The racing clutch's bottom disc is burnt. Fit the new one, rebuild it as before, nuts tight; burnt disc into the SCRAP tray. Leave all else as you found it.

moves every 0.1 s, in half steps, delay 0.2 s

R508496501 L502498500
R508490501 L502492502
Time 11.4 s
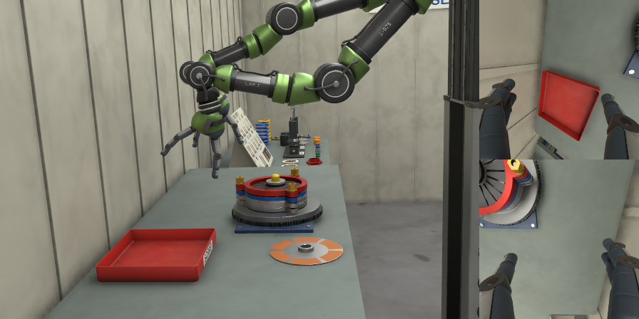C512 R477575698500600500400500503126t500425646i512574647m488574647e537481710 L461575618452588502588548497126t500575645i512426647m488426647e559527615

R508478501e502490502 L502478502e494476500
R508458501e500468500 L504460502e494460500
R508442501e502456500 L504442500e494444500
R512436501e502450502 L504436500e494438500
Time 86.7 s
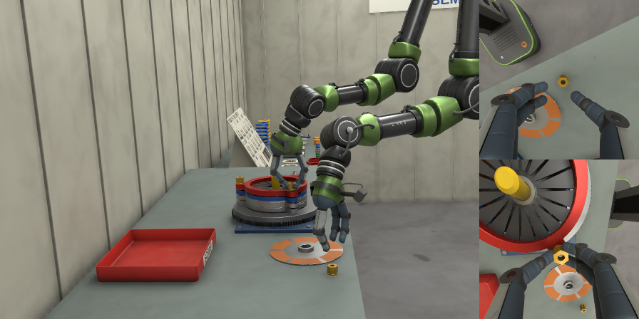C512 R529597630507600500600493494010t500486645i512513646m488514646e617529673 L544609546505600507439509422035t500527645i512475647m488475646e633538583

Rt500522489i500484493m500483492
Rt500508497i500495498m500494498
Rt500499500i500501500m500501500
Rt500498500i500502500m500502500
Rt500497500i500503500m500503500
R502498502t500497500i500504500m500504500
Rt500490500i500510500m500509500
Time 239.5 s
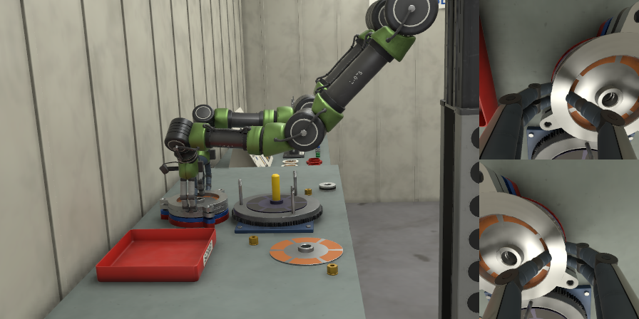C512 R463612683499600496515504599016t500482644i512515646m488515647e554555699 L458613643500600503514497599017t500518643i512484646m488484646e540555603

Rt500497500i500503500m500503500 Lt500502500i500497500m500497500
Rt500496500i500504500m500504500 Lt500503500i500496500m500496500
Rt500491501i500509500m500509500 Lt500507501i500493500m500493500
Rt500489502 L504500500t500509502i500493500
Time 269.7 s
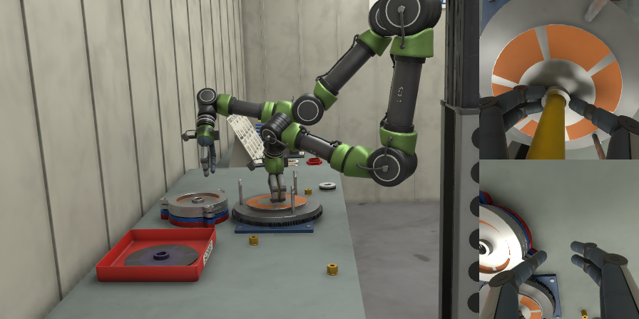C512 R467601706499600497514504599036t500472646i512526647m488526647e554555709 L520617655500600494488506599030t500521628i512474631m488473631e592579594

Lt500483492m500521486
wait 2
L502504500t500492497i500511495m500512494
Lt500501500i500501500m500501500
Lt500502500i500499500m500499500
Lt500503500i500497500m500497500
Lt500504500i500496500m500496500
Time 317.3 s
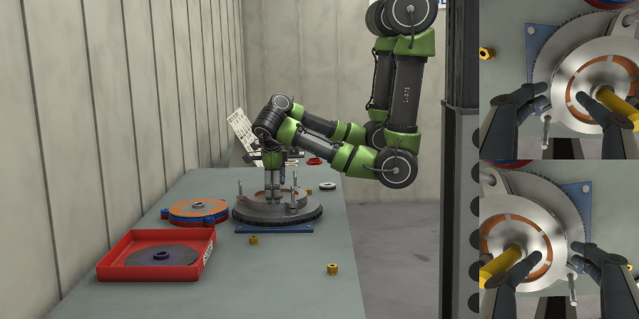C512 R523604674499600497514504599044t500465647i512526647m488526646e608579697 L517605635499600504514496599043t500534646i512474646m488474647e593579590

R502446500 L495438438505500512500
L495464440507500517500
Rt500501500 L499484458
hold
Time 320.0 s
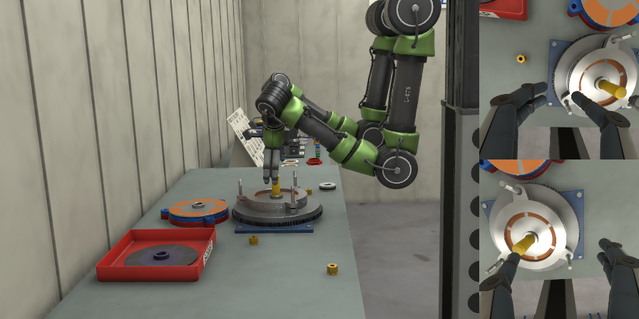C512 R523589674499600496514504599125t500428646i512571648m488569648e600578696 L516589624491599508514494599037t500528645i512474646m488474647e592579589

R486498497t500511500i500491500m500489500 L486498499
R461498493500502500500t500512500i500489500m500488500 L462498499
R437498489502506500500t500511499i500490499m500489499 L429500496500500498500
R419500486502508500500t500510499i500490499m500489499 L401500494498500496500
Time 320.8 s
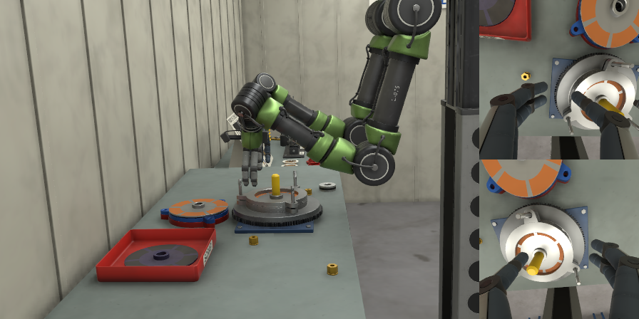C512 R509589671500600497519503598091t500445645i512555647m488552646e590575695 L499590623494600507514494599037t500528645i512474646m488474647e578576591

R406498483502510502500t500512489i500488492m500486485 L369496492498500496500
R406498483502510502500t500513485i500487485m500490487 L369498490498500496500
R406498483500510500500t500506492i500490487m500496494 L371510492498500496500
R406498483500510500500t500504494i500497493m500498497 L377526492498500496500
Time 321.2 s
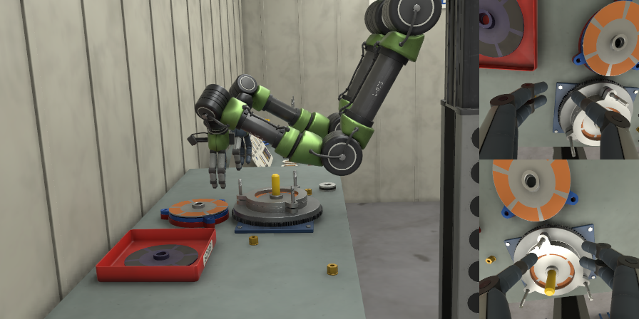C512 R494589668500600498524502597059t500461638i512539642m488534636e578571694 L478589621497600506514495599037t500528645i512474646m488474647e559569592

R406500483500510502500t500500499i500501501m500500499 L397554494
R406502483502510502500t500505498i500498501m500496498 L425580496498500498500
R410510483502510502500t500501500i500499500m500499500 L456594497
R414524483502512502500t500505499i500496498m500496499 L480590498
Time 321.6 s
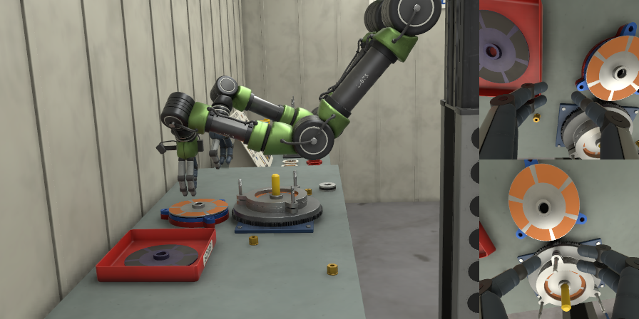C512 R478589666500600499529501596049t500467631i512533633m488531631e566564692 L458595620500600505514495599037t500528645i512474646m488474647e542558593

R427544486500512502500t500499499i500499497m500501500 L494568498
R443562490500510502500i500500498 L502538500
R463578495500510502500
R480588498
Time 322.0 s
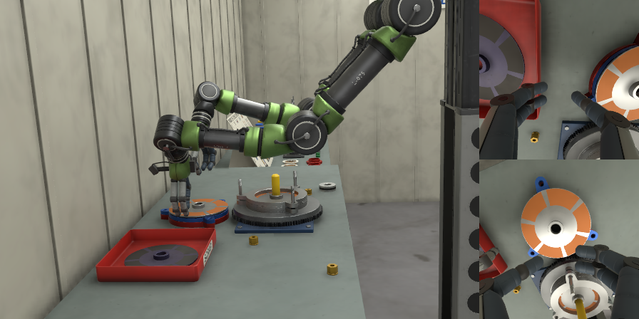C512 R464594663500600499535500594043t500469630i512530631m488529630e556556690 L454608620501600504514496599037t500528645i512474646m488474647e538555593

R492590501500506502500
R498584500
R502564502
hold
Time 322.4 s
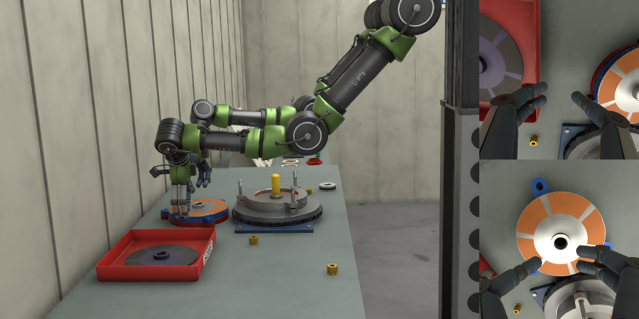C512 R460608662500600500539500592046t500468629i512531631m488530630e553554689 L454609620500600504514496599037t500528645i512474646m488474647e538555593

hold
R502504500500500500500
R502500500
hold
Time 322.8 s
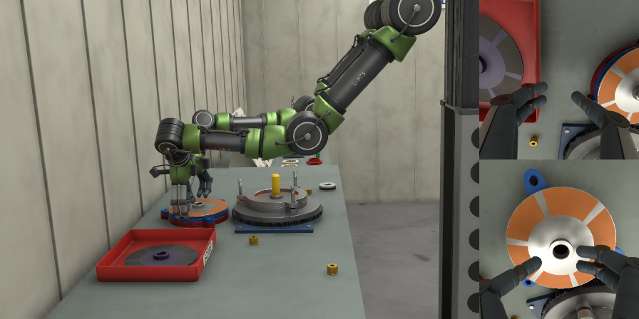C512 R460614662500600500539500592046t500468629i512531631m488530630e554555689 L454609620500600504514496599037t500528645i512474646m488474647e538555593

hold
hold
hold
L502496502
R504498502
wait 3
R502510502
R500522502
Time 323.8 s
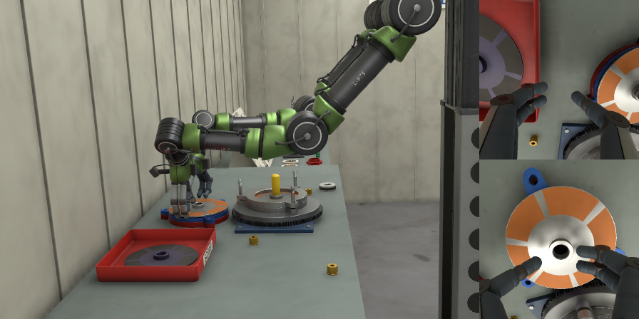C512 R460615662500600500539500592046t500468629i512531631m488530630e554554689 L454609620500600504514496599037t500528645i512474646m488474647e538555593

R500526502
R502524502
R502520502
R504518502
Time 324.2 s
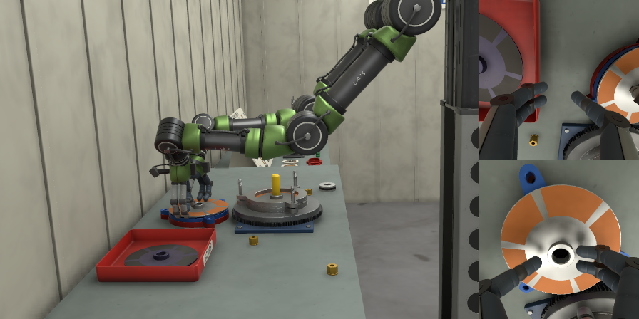C512 R460618662500600500539500592046t500468629i512531631m488530630e553554689 L454609620500600504514496599037t500528645i512474646m488474647e538555593

hold
hold
hold
hold
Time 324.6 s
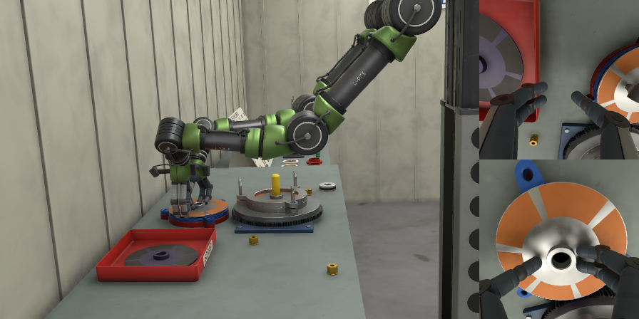C512 R460620662500600499539501592046t500468629i512531631m488530630e553554689 L454609620500600504514496599037t500528645i512474646m488474647e538555593

Rt500503501i500496500m500496500
Rt500504501i500495500
Rm500495500
Rt500504500i500500501m500500501
Rt500504500i500501500m500501500
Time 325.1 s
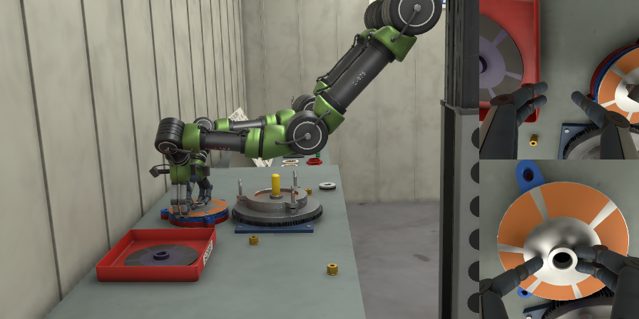C512 R460620662500600499539501592041t500470629i512528631m488528630e553554689 L454609620500600504514496599037t500528645i512474646m488474647e538555593

Rt500504501
Rt500504501
Rt500504501
R504506502t500504501
Rt500504500
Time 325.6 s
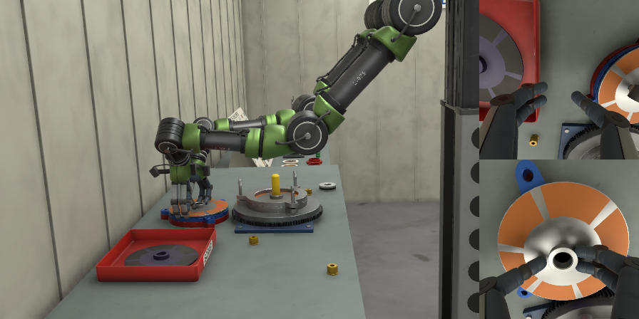C512 R460620662500600499539501592037t500475629i512529631m488529631e553554689 L454609620500600504514496599037t500528645i512474646m488474647e538555593

Rt500504500
Rt500500501
Rt500507496i500492498m500493498
Rt500515491i500485495m500486495
R504504502t500521485i500481492m500481492
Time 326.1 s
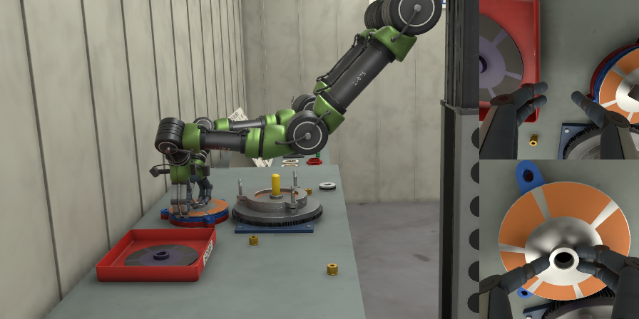C512 R460620662500600499539501592034t500479629i512530631m488530631e553554689 L454609620500600504514496599037t500528645i512474646m488474647e538555593

R504496502
R504488502502500500500t500520487i500481493m500481493
R504478500504500498500
R504468500508500497500i500481492m500481492
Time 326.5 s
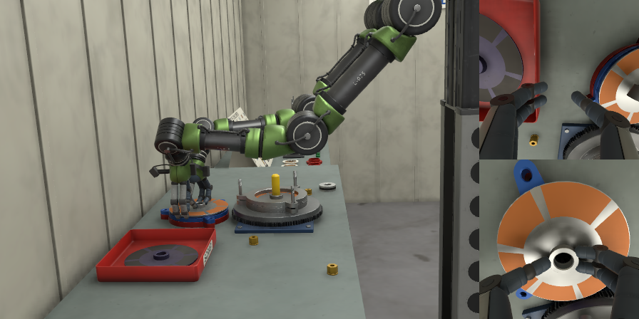C512 R460620663500600500539500592030t500481627i512529630m488528630e553554689 L454609620500600504514496599037t500528645i512474646m488474647e538555593

R502456500508500497500
R502444500
R502418500
R504398500t500518489
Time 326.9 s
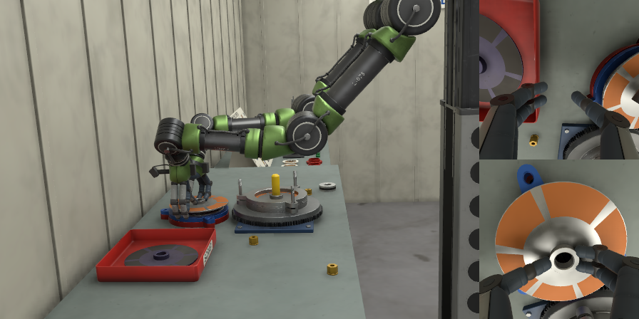C512 R460616663502600504539496592030t500482627i512529631m488528631e553553688 L454609620500600504514496599037t500528645i512474646m488474647e538555593

R512378499
R526372498
R560394491
R597426486
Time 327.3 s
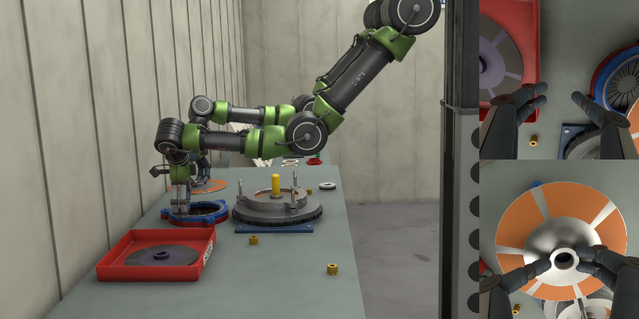C512 R461601663502600505539495592030t500482627i512529631m488528631e553553688 L454609620500600504514496599037t500528645i512474646m488474647e538555593

R627460482
R641480481
R647490480
R649494478
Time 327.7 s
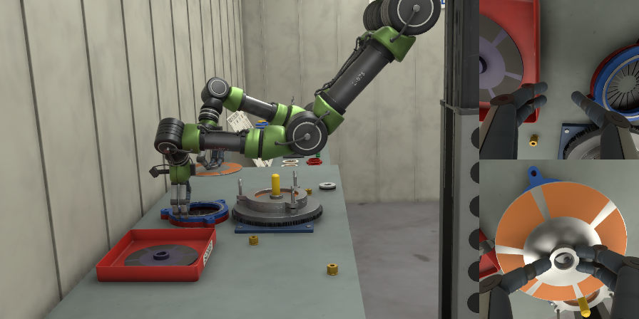C512 R475590660501600505539495592030t500482627i512529631m488528631e560560688 L454609620500600504514496599037t500528645i512474646m488474647e538555593

R649496480t500518490i500480490m500480490
R647498478
R639498481
R627500482
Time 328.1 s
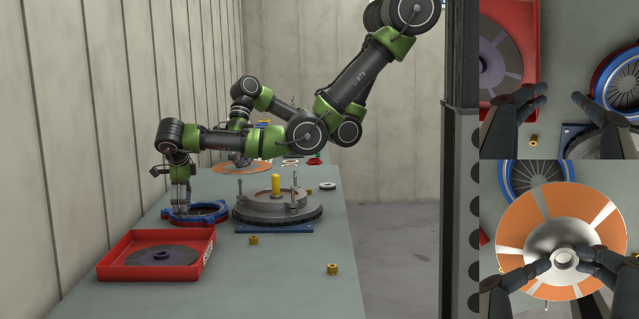C512 R498589657501600505539495592030t500482627i512529631m488528631e578570688 L454609620500600504514496599037t500528645i512474646m488474647e538555593

R599508486
R571516490
R540516495
hold
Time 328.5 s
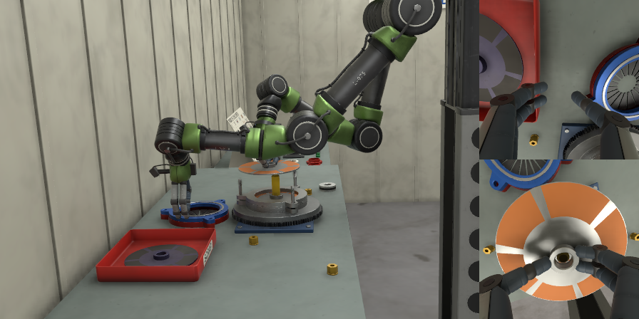C512 R517590654501600505539495592030t500482627i512529631m488528631e594576690 L454609620500600504514496599037t500528645i512474646m488474647e538555593

hold
hold
R504496500t500517490m500480489
hold
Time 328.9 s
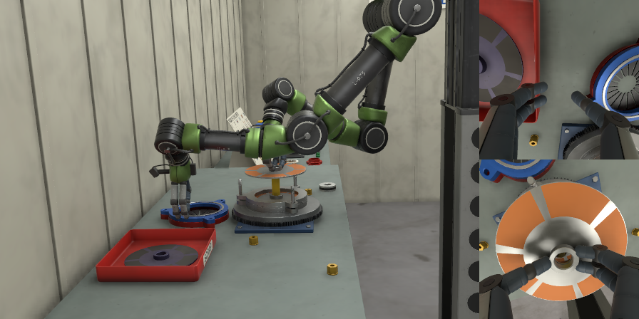C512 R520593654502600505539495592030t500482627i512529631m488528631e598577691 L454609620500600504514496599037t500528645i512474646m488474647e538555593

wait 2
R502500498
R502504496500500502500
R502510496t500517491i500480489
R502512496
R502514498
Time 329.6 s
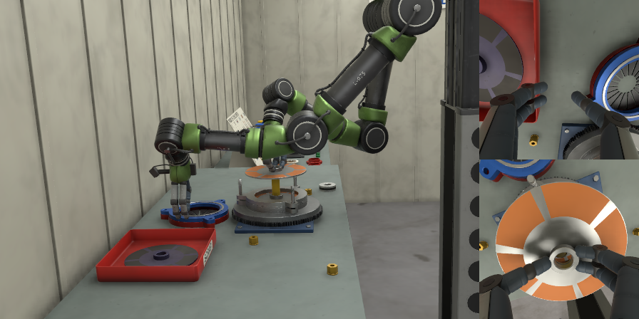C512 R520593654502600505539495592030t500482627i512529631m488528631e599577691 L454609620500600504514496599037t500528645i512474646m488474647e538555593

R502514498
R502516500
R502518500
R502522500
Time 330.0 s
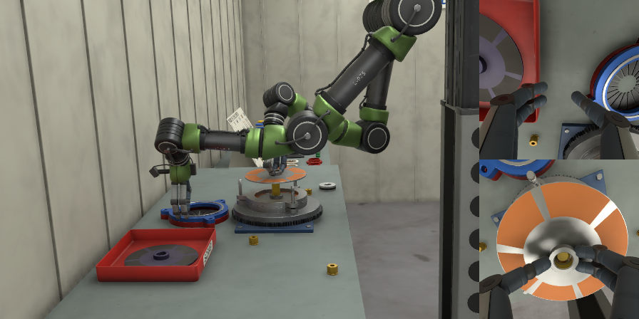C512 R520596653501600505539495592030t500481628i512528631m488528631e600578691 L454609620500600504514496599037t500528645i512474646m488474647e538555593

R502528500
R504534500
R504538502
R504538500
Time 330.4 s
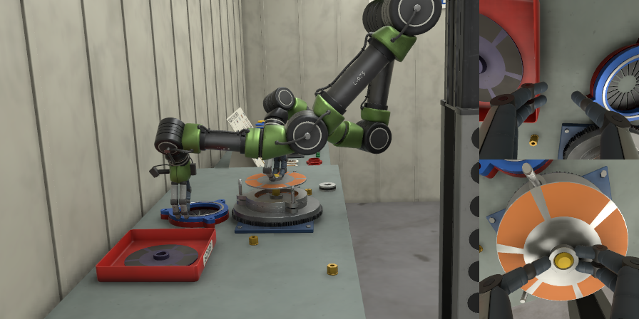C512 R520600653501600505539495592030t500481628i512528631m488528631e602578692 L454609620500600504514496599037t500528645i512474646m488474647e538555593

R504536500
R502530500
R502524500
R502514500
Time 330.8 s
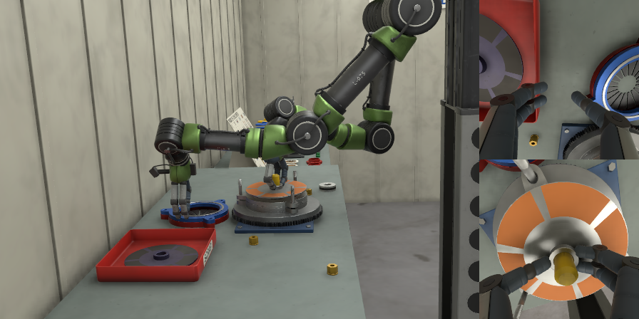C512 R520607653501600505539495592030t500481628i512528631m488528631e604578693 L454609620500600504514496599037t500528645i512474646m488474647e538555593

hold
Rt500516493
hold
hold
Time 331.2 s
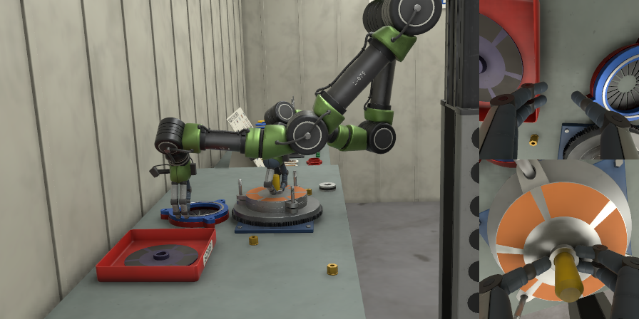C512 R520610653501600504539496592030t500482627i512528631m488528631e605578693 L454609620500600504514496599037t500528645i512474646m488474647e538555593

R504506502t500508497i500489495m500489495
Rt500500499i500499500m500499500
Rt500498500i500501500m500501500
Rt500497500i500503500m500503500
R502506500500500500500t500497500i500504501m500504501
Rt500490501i500506504m500506504
R504504502t500487503i500506505m500506505
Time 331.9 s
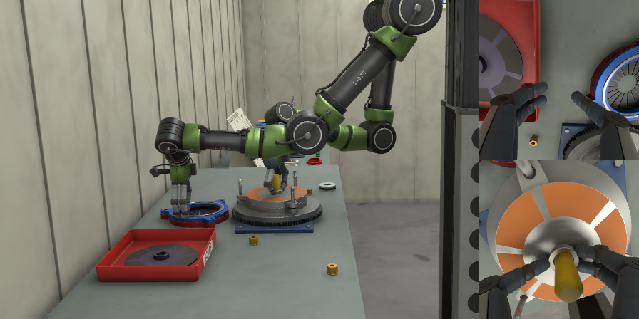C512 R520610653501600504539496592033t500480627i512530631m488529631e605578693 L454609620500600504514496599037t500528645i512474646m488474647e538555593

Rt500487503i500506505m500507505
Rt500490503i500506505
Rt500495501i500500499m500501499
Rt500503500i500499500m500499500
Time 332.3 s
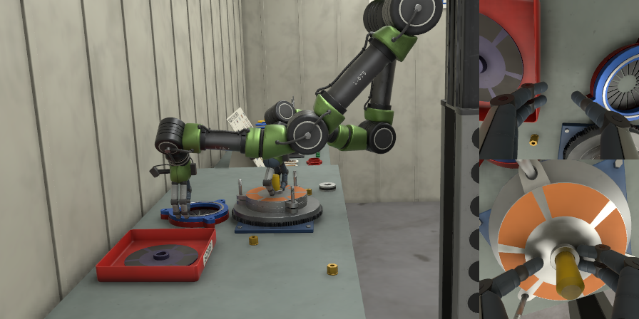C512 R520610653500600504539496592046t500469628i512532633m488532633e605578693 L454609620500600504514496599037t500528645i512474646m488474647e538555593

Rt500509497i500496498m500495498
Rt500514496i500492498m500491498
hold
R502494500t500494503i500501499m500502499
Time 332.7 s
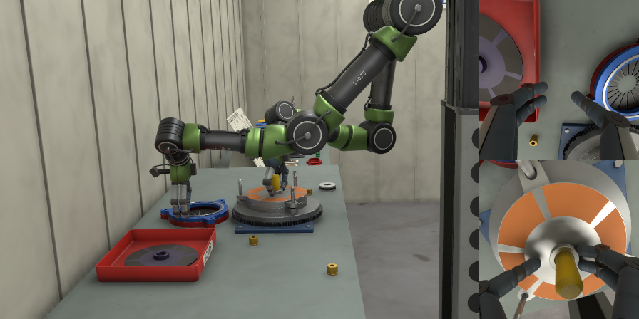C512 R520610653500600504539496592046t500469628i512532632m488532632e605578693 L454609620500600504514496599037t500528645i512474646m488474647e538555593

R502470498i500503500
R502438498t500490504i500504500m500505500
R502406498m500502500 L502498500
R502396500500500498500t500499500i500501500
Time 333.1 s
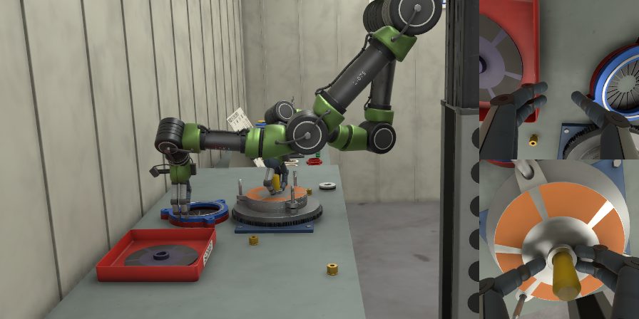C512 R520609653501600504539496592041t500471628i512530631m488529630e605578693 L454609620500600504514496599037t500528645i512474646m488474647e538555593

R502402502
R502426502
R502456502
R502478500
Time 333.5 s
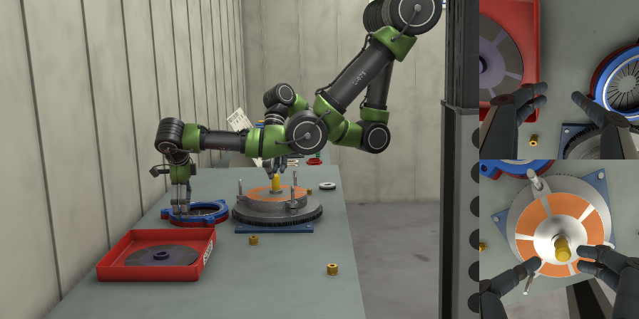C512 R520594653501600504539496592047t500467630i512531631m488531630e599577691 L454609620500600504514496599037t500528645i512474646m488474647e538555593

hold
hold
hold
hold
